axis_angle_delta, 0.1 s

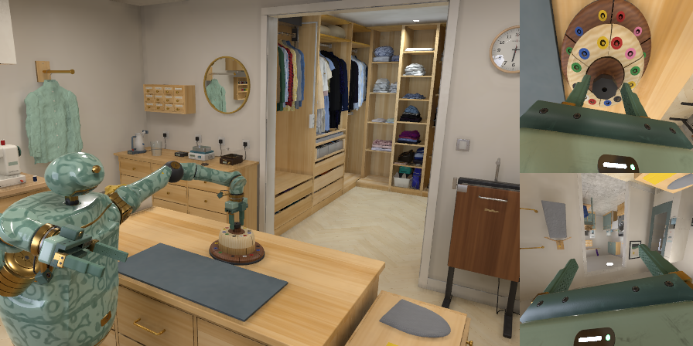R 401 -354 1296, 96 6 -29, -12 97 -21, 110. L 428 672 999, 1 1 -100, 47 88 1, 56. Base. Camera 829 -1056 1671, -16 96 -23, 99 17 1

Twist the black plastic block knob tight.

right position: 0.0 0.0 0.0
left position: -0.1 0.0 0.0; rotation: 0.00 0.01 1.00 2.5; gripper: 2.7
base: 0.0 0.0 0.0
